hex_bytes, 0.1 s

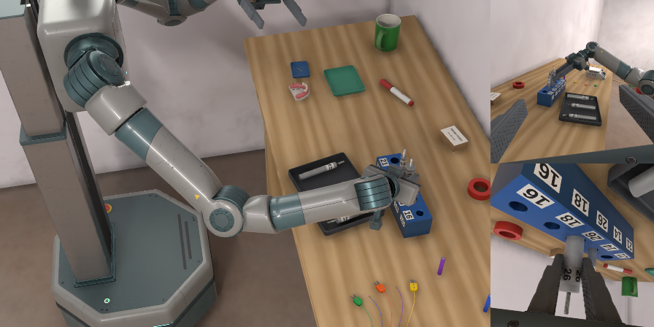R 337 1265 1154, 47 56 69, -82 0 57, 25. L 42 1106 1613, 41 10 -91, -87 -27 -42, 128. Camera 1366, -4 72 69, 100 5 0

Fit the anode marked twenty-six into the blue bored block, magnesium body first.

8117FE80C800800800FFF800800800800800800000
